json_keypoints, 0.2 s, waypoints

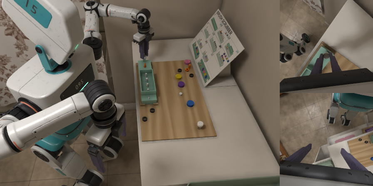R 400 -184 284, 0 0 -100, 0 100 0, 128. L 188 537 91, 0 0 -100, 29 96 0, 26. Base. Camera 641 -458 926, -30 61 -73, 91 42 -2
{"right": {"points": [400.2, -183.9, 404.2, 400.1, -257.7, 284.1, 400.3, -109.7, 284.2]}, "left": {"points": [188.1, 537.2, 211.0, 195.1, 559.6, 91.0, 181.4, 515.2, 90.9]}, "base": [0.0, 0.0, 0.000]}

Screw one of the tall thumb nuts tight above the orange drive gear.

{"right": {"points": [400.2, -183.8, 404.2, 400.0, -257.7, 284.1, 400.3, -109.7, 284.3]}, "left": {"points": [188.8, 537.9, 211.6, 194.8, 544.9, 91.6, 182.1, 529.5, 91.7]}, "base": [-0.5, 0.0, 0.000]}
